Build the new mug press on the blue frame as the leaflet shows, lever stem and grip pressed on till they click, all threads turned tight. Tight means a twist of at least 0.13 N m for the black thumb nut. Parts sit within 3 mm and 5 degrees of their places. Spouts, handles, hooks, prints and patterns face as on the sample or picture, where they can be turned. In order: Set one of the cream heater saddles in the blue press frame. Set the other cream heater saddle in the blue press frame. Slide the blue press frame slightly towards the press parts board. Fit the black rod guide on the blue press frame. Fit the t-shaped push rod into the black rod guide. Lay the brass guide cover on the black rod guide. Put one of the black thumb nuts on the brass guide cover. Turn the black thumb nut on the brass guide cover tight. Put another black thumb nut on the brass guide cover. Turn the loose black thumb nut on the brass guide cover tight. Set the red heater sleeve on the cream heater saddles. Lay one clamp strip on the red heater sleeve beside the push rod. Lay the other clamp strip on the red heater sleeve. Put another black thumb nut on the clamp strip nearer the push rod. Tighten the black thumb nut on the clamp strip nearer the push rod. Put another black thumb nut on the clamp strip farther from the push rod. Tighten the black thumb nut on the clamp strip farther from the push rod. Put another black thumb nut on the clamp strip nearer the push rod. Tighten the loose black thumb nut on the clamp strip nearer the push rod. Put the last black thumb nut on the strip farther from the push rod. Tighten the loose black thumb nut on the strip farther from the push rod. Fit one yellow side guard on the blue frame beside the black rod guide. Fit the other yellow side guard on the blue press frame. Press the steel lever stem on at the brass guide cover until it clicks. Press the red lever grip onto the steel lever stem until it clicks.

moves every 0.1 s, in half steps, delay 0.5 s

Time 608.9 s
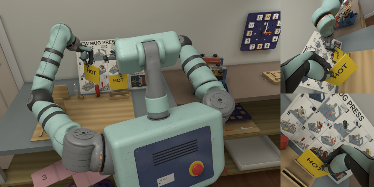C532 R470634515501599489494511599000t513533605i518544606m503545605e541581468 L436607487500600500442500419000t513466604i519455605m503455605e405610416

R568450458506552496500 L549494481499540502500
R565450459504538495500 L559492477499548502500
R555454466503524497500 L558494480500548500500
R533470480501512498500 L534496487500530500500
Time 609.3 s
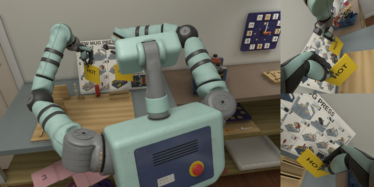C532 R480619508498600495530505595000t513533605i518544606m503545605e544568461 L436607487500600500441500419000t513466604i518455605m503455605e405610416

hold
L501498498
hold
hold
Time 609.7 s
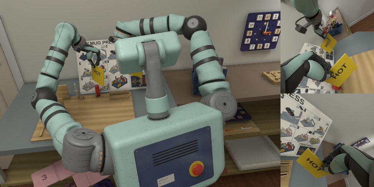C532 R493609500499600500559500581000t513533605i518544606m503545605e549558454 L446607483499600500420500440000t513466604i517455605m504455605e407610419

hold
L502494496
R502496496 L502494496
L502496496
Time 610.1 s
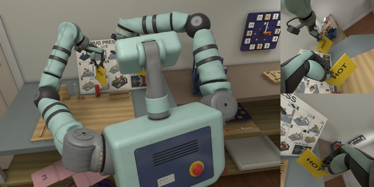C532 R496607499500600500562500579000t513533605i518544606m503545605e552556452 L449607482500600500415500447000t513466604i517455605m504455605e409610420

hold
hold
hold
B500496498
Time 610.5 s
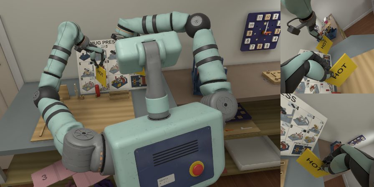C532 R496607498500600500562500579000t513533605i518544606m503545605e552555452 L449606482500600500415500447000t513466604i517455605m504455605e409610420

B499486490
B498472479
B497459469
B496449463
B496444459
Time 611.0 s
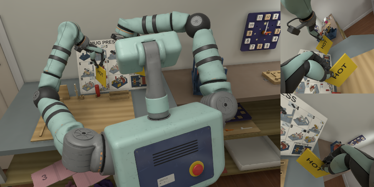C532 R496607498500600500562500579000t513533605i518544606m503545605e552555452 L449606482500600500415500447000t513466604i517455605m504455605e409610420

L500496496500500500500 B496444459
L494496495 B496449462
B496457468
B497468476
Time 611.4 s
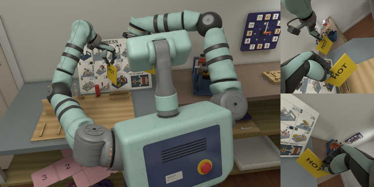C532 R514607503501600500566499575000t513533605i518544606m503546605e569555454 L466607489500600500412500452000t513466604i517455605m504455605e425609430

Rm501495497 B499483486
B502492493
B509487490
B516474481
